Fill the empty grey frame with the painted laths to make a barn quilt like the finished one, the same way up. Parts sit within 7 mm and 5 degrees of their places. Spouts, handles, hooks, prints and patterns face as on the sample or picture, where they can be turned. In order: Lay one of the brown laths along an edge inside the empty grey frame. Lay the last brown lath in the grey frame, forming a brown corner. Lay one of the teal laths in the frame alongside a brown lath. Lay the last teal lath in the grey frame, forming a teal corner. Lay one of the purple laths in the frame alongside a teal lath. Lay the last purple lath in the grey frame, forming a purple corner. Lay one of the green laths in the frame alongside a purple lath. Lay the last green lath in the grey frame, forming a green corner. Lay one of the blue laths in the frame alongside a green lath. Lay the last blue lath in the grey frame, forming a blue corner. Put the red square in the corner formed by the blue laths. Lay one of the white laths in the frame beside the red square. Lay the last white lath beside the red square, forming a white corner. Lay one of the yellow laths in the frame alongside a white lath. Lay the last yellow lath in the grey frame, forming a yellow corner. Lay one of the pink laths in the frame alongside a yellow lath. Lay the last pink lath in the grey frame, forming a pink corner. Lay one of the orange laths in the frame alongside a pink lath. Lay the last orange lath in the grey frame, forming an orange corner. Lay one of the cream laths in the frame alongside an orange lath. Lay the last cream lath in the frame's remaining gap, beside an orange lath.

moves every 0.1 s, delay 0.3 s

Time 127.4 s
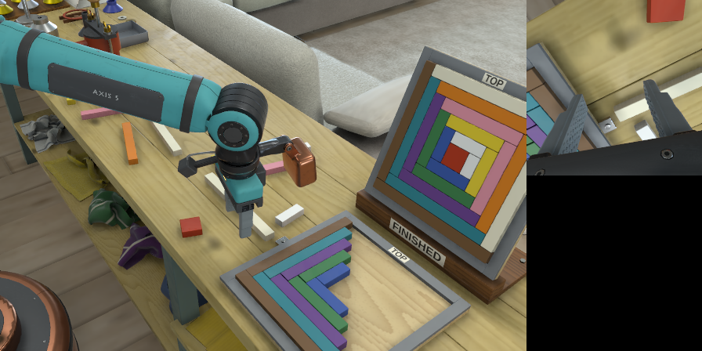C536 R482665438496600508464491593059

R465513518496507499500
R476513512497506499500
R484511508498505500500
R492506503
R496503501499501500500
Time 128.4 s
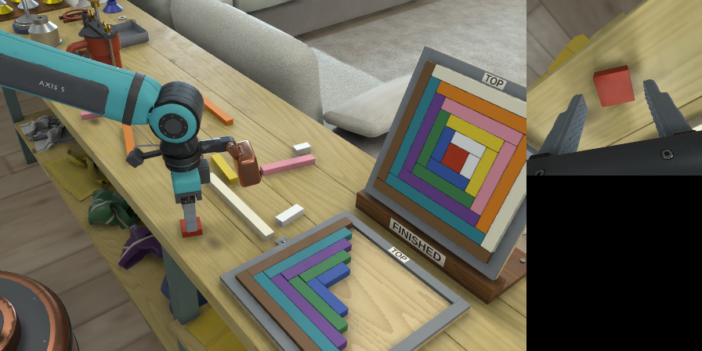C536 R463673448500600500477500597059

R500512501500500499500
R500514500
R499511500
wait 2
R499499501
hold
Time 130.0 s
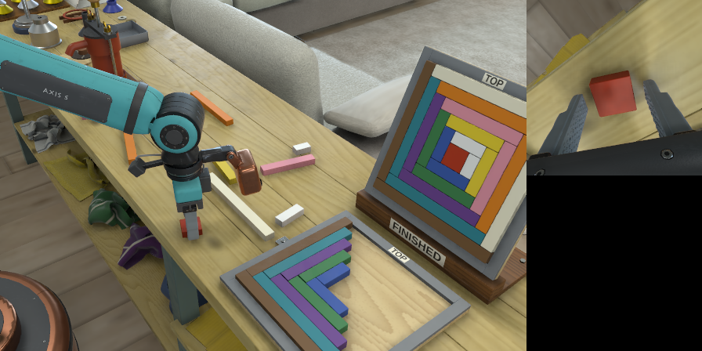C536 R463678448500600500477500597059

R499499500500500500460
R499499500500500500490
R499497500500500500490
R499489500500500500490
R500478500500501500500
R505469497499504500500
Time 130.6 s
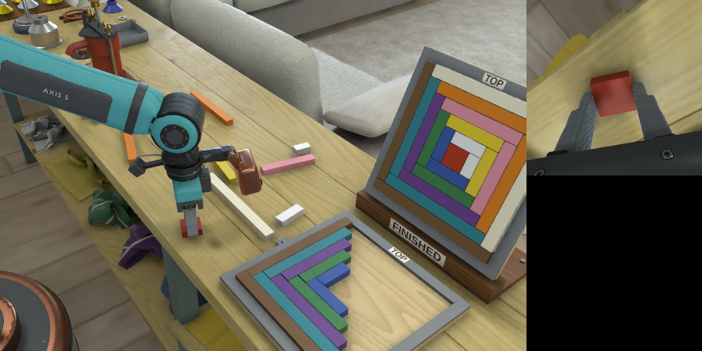C536 R463678448500600500477500597038

R512467492499508500500
R524472485498514500500
R534478478498518500500
R543485473497521500500
R548490469496522500500
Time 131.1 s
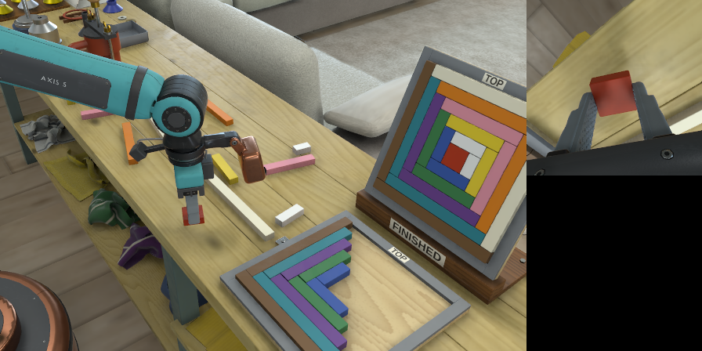C536 R466668446500600499483501599038

R550494468496522500500
R551497467496522500500
R551498468497522500500
R551499468497522500500
R551500468497522500500
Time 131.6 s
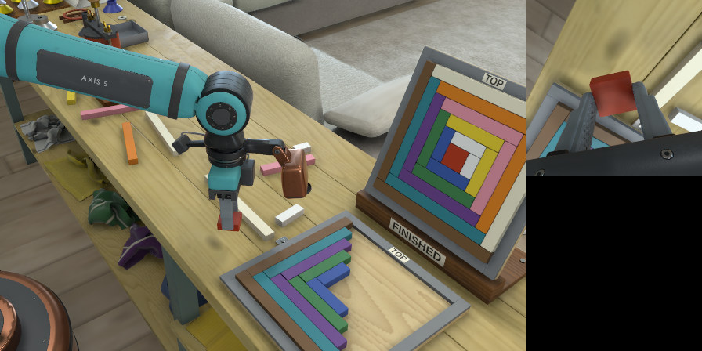C536 R488663433498600495518505598038

R551500468497521500500
R551501468497521501500
R550503468497521501500
R548505470497522502500
R544506472497522502500
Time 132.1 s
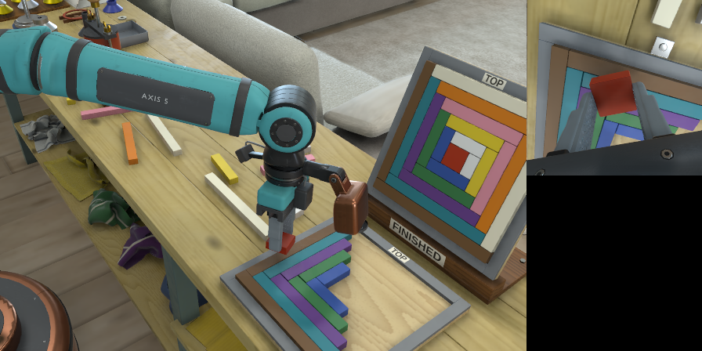C536 R511663419495600492549509587038

R537507476497521502500
R529508481497520501500
R519508488498516501500
R511507493499512501500
R505504497
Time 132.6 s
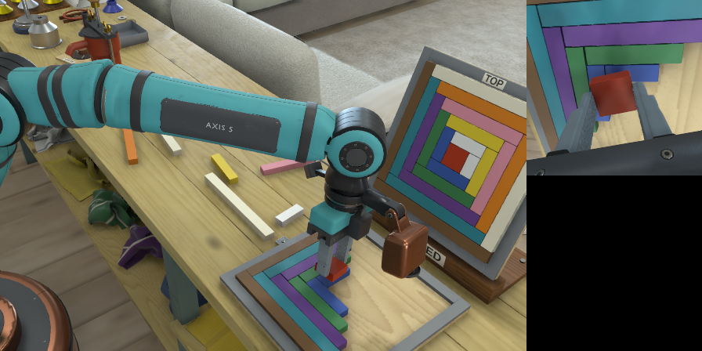C536 R529667407489599491574514566038

hold
hold
hold
hold
hold
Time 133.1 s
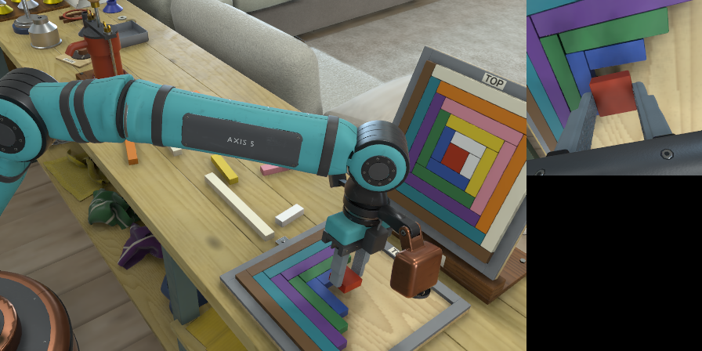C536 R533669405487599491580516558038

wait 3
R498504501499501500500
R498509501
R497513501
R497512500
R496508500
R496504501
hold
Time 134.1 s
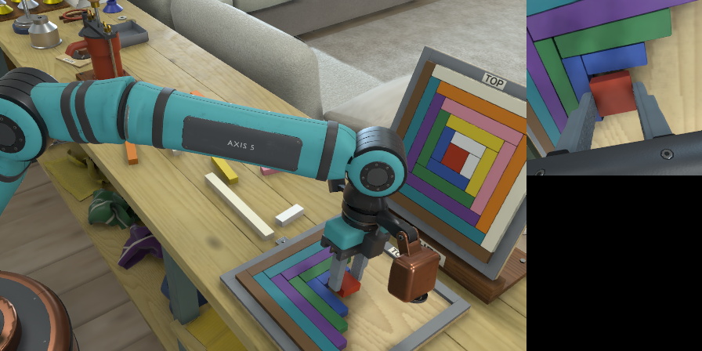C536 R532673405487599490580516557038

R498500501
hold
hold
hold
R499498500500500499510
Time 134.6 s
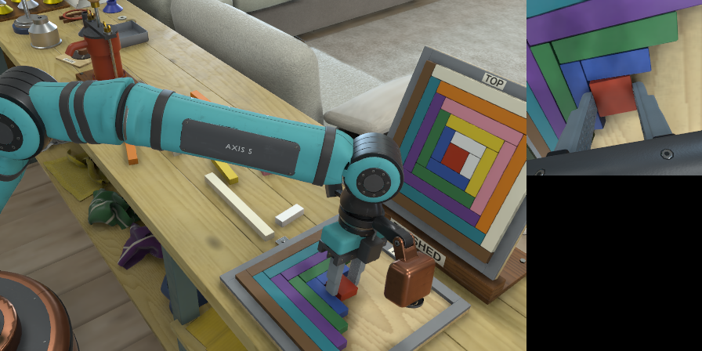C536 R531675405487599490580516557038

hold
hold
R498498500500500500500
hold
R496498499
R494498498
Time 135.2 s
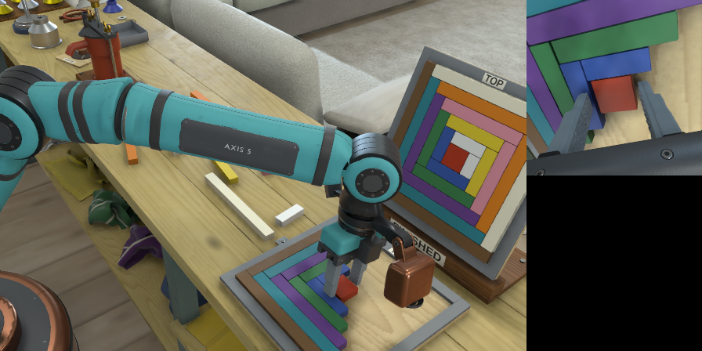C536 R531675405488599490581516557048

hold
R496498498
hold
hold
hold
R501496502
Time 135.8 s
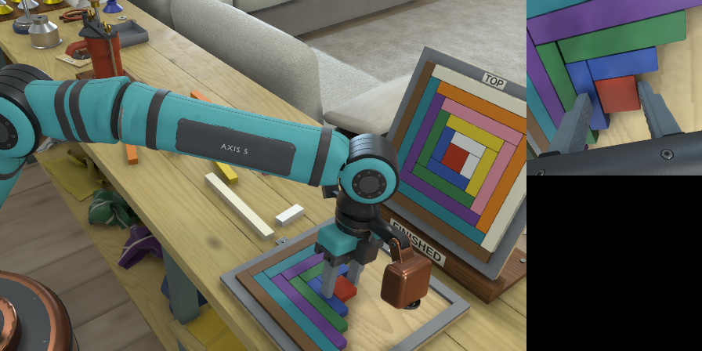C536 R530675405488599490581516557048

R503494503
R503488503
R500483503500499500500
R496478508500496500500
R491477517501492499500
R486480530501487499500
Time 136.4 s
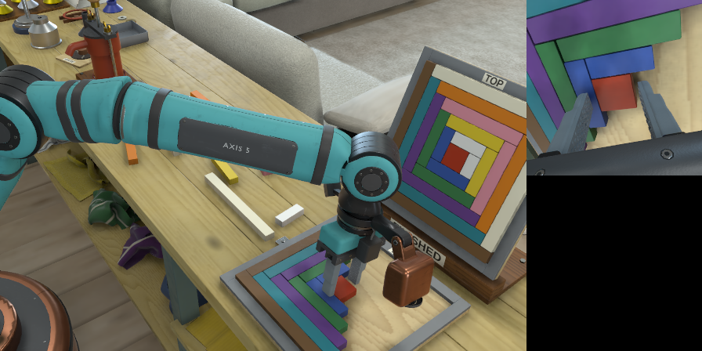C536 R531673405487599490581516557048

R481483541501482498500
R477489552501480498500
R475492559502479498500
R476495563503479499500
R478497564503479499500
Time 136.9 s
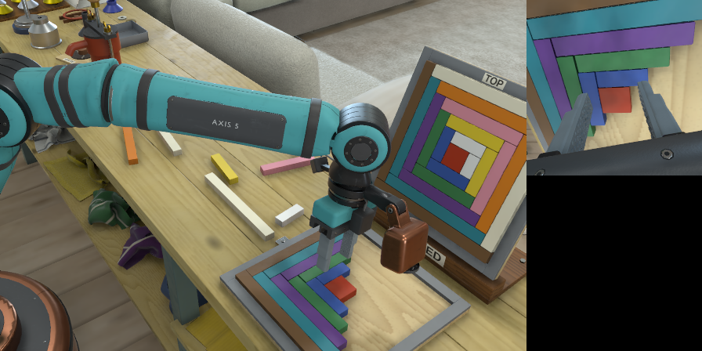C536 R527666414490599490572515568048

R480499565503480499500
R482499566502480499500
R485499567503480499500
R489498568503479499500
R493498568503479499500
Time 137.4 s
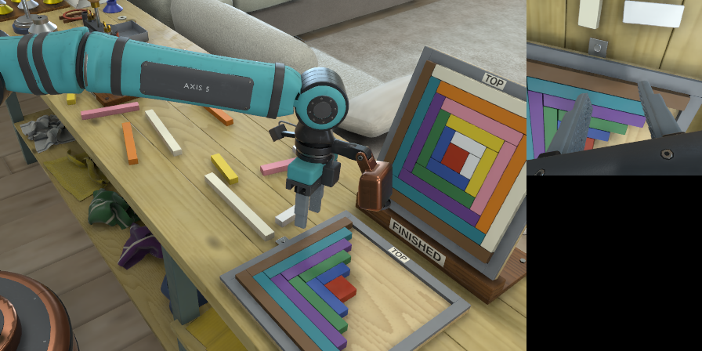C536 R518664440495599490547511587048

R496498569503479499500
R500499569503480500500
R503501569503480500500
R507503569503480500500
R509505568503479500500
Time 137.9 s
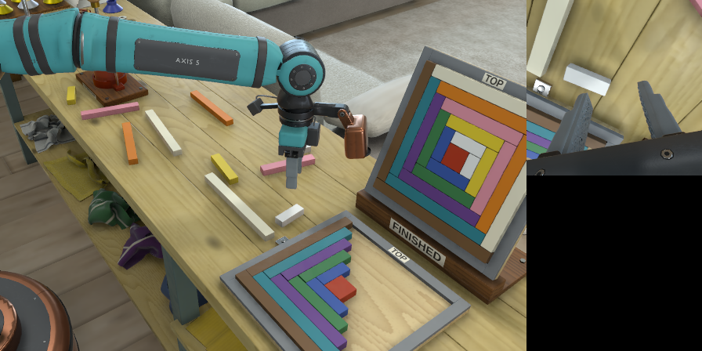C536 R514664472499600493515507599048

R511507564503479500500
R512509559503479500500
R511512550503480500500
R509513540503482501500
R507513527503485501500
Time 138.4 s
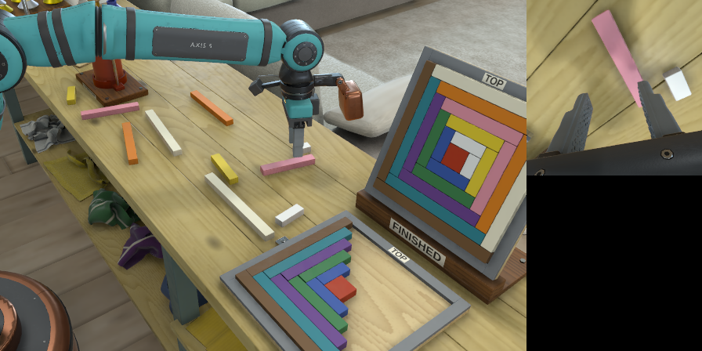C536 R517666502500600496483504599048

R504511517502489500500
hold
R499503503501497500500
R499499501
R499499500500500500500
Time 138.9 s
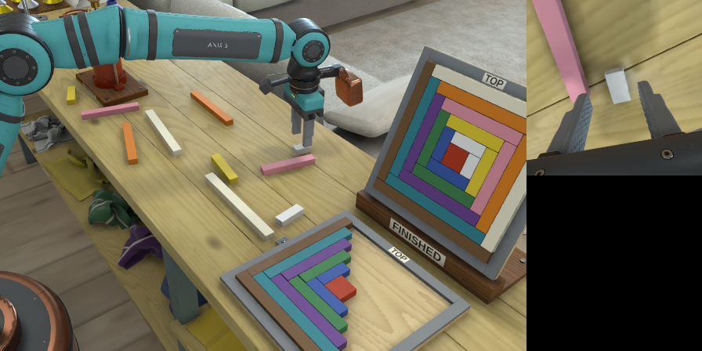C536 R521672516500600500460500592048

hold
hold
R499498500500500500494
hold
hold
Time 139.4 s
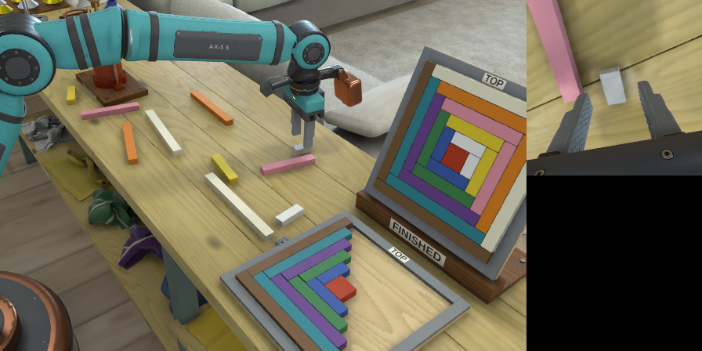C536 R521673516500600500459500591048

hold
R499500500
R499505500
R499511499
R499513499
R499511499
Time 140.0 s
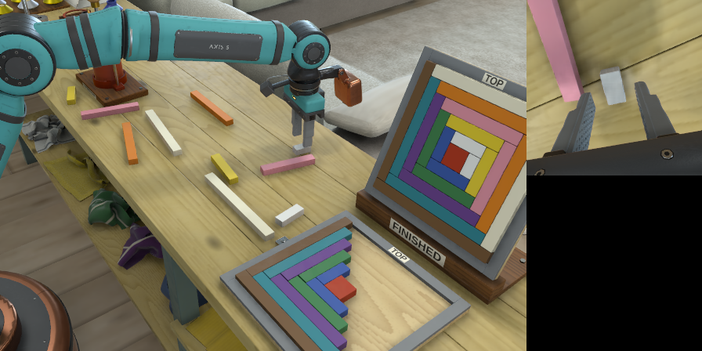C536 R521673516500600500459500591042

hold
hold
R499499501
hold
hold
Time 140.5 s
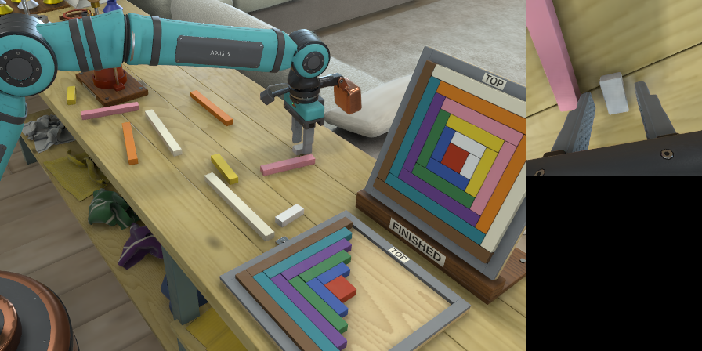C536 R521678516500600500459500591042

R499499500500500500460
R499498500500500500460
R499498500500500500460
R499498500500500500479
hold
hold
